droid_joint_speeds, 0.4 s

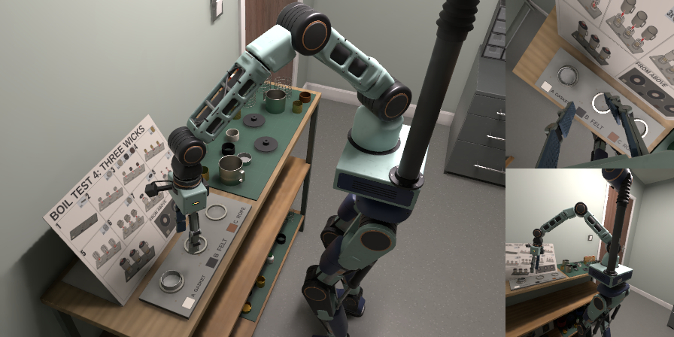R joints -47 43 5 87 -4 44 1, 400 457 104, 5 9 -99, 79 -61 -1, 67. Torso joints 417. Base. Camera -32 1083 1004, 28 -69 -67, -93 -38 0

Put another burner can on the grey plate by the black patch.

[0.35, -0.46, -0.07, 0.82, 0.07, -0.36, -0.08, 0.51, 0.000, 0.000, 0.000, 0.000]
